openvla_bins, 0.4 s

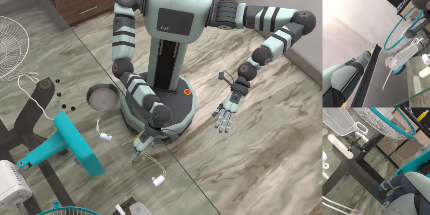R -69 185 1149, -2 60 80, -79 48 -38, 60, tips 12 -10 103, 13 89 104, 5 36 63, -8 34 55. L 230 47 1086, -23 77 60, 37 -50 79, 25, tips 47 -87 62, 22 -120 81, 4 -129 86, -15 -122 82. Camera 1133, 11 -50 -86

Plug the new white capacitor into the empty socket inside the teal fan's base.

128 128 128 128 128 128 120 128 141 129 128 115 130 128 128 128 128 128 128 128 128 128 128 128 128 77 128 128 128 128 128 128 128 128 128 128 128 128
